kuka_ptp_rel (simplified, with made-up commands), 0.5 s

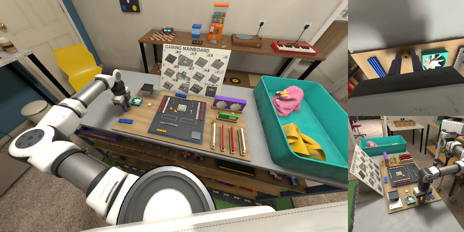R joints -67 93 92 87 87 88 86, 766 223 849, 0 -1 -100, 96 -27 1, 26. Torso joints 584. Base. Camera 246 -9 1370, 63 -7 -77, -11 -99 0

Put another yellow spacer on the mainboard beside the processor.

PTP_REL {A1 0.04, A2 -0.04, A3 0.03, A4 -0.07, A5 0.01, A6 -0.02, A7 0.02}
GRIP(0.2)
